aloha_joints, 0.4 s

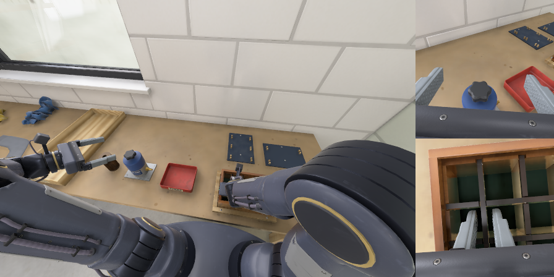R joints -73 35 -35 140 -72 14 111, 322 -59 46, 43 -2 -90, -3 -100 1, 20. L joints 68 4 -4 104 57 89 49, 325 449 252, 75 -55 -36, -60 -80 -3, 110. Torso joints 498. Base. Camera 50 13 671, 67 10 -74, 14 -99 0
[1.190, 0.062, -0.078, 1.814, 0.992, 1.557, 0.848, 1.00, -1.277, 0.614, -0.612, 2.447, -1.249, 0.237, 1.945, 0.18, 0.498, 0.000, 0.000, 0.000]

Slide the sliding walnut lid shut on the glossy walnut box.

[1.189, 0.061, -0.078, 1.816, 0.992, 1.556, 0.847, 1.00, -1.190, 0.454, -0.482, 2.422, -1.064, 0.410, 1.714, 0.18, 0.499, 0.000, 0.000, 0.000]
